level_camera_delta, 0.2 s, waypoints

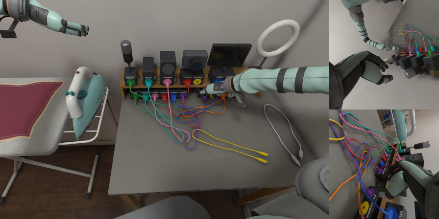R 212 503 475, 6 89 45, -99 -1 15, 11, tips 14 23 91, 15 55 92, 6 37 62. L -237 225 463, 45 53 72, -85 0 53, 20, tips 13 -23 105, 18 -55 105, 4 -56 105. Base. Head -19 46. Camera 605, 3 79 61, 100 -3 0

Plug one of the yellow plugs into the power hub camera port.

R504484481500511501499t500500500i500501500m500500500 L500500500499499500501t500500500i500500500 B500500500 E502499
